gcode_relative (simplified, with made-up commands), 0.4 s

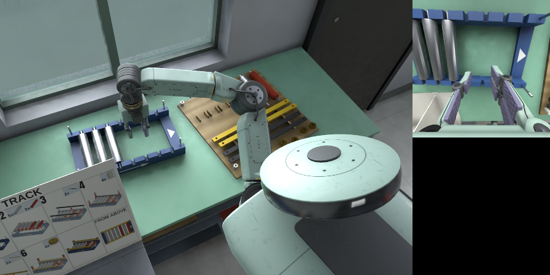R 703 124 124, 1 0 -100, -22 -98 -1, 39. Base. Camera 34 403 1083, 44 -39 -81, -60 -79 5

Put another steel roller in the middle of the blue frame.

G91 G1 X-13.0 Y-93.8 Z-2.6 A0.1 B0.0 C1.8 S39.3
